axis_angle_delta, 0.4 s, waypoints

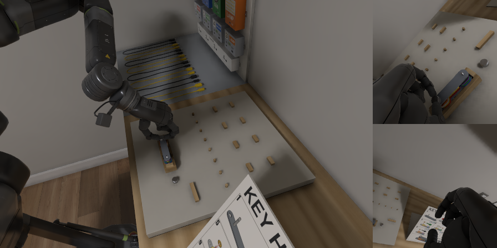R 298 46 563, 0 0 -100, 100 0 0, 11, tips 18 29 106, 17 65 108, 6 44 74, -10 40 66, -21 39 60. L 354 215 66, 0 0 -100, -100 0 0, 3, tips 18 -33 106, 19 -59 108, 7 -45 63, -10 -43 56, -22 -42 51. Base. Camera 472 -204 533, -8 71 -70, 99 -1 -12

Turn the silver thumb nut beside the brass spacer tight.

right position: 0.0 0.0 0.0; gripper: 1.1; thumb: 0.0 -0.1 0.0; index: 0.0 0.0 0.0; middle: 0.0 0.0 0.1; ring: 0.0 0.1 0.0; little: 0.1 0.0 0.0
left position: 0.0 0.0 -0.2; rotation: -0.01 -0.03 -1.00 6.0; gripper: 0.0; thumb: 0.0 -1.5 -0.8; index: 0.3 1.5 -0.9; middle: 0.0 0.0 0.0; ring: 0.0 0.0 0.0; little: 0.1 0.1 0.1
base: 0.0 0.0 0.0
